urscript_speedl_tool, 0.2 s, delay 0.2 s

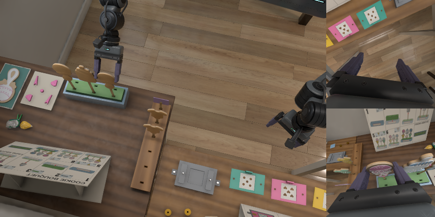R -206 951 492, -15 64 -75, -98 0 20, 67. L 430 972 276, -11 99 0, -67 -7 74, 94. Base. Camera 1194, 1 93 36, 100 -1 0

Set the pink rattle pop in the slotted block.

speedl(in_tool([0.000, 0.000, 0.000, 0.00, 0.00, 0.00]), a=5) # right
rq_move(32) # right
speedl(in_tool([0.000, 0.000, 0.000, 0.00, 0.00, 0.00]), a=5) # left
rq_move(0) # left
set_base([0.000, 0.000, 0.00])
